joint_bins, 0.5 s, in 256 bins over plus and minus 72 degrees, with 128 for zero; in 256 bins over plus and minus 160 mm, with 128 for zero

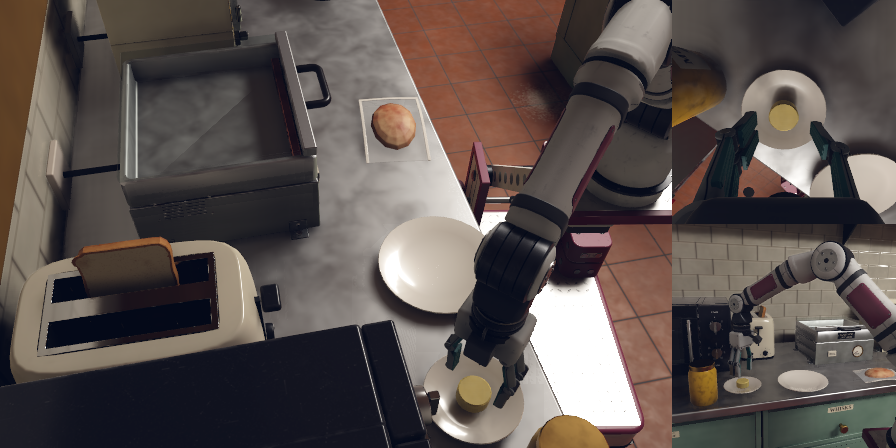R joints 41 38 6 80 -3 61 1, 679 -362 79, 1 1 -100, -59 -81 -1, 67. Torso joints 497. Camera 1100 -552 881, -65 0 -76, 0 100 -1

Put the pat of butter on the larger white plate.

128 132 127 132 128 120 128 142 128
